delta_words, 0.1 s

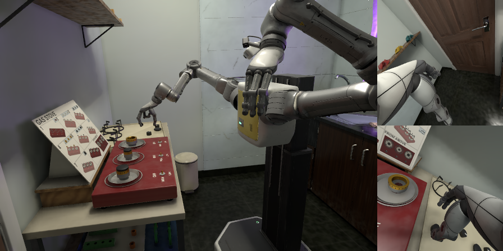R -267 383 1365, 0 100 0, -99 0 14, 64, tips 12 11 134, 26 91 136, 7 91 135, -11 44 71. L 171 128 590, 0 100 0, 53 0 85, 104, tips 9 10 133, 25 -112 135, 6 -113 135, -11 -113 131. Base. Camera 535, -1 28 96, 100 4 0

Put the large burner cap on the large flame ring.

R right 2 down 5 away 59 cw 7t500500500i500500500m500500500r500500499 L right 0 B500500500
